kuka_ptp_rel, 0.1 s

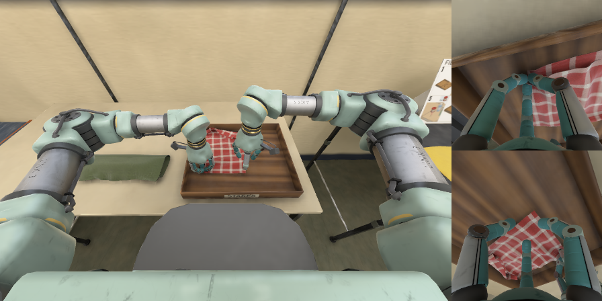R joints 89 26 -92 110 -126 107 120, 444 -78 70, 0 0 -100, -34 94 0, 44, tips 0 -30 147, 26 15 147, -26 15 147. L joints 81 29 -91 112 -133 107 68, 434 91 22, 0 0 -100, 95 31 0, 2, tips 0 11 146, 5 -3 148, -10 -5 147. Torso joints 280. Base. Head 0 50. Camera 102 0 531, 64 0 -77, 0 -100 0

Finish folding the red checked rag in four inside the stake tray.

R: PTP_REL {A1 -0.13, A2 -0.17, A3 -0.06, A4 0.00, A5 -0.12, A6 -0.07, A7 0.22}
L: GRIP(2.2)
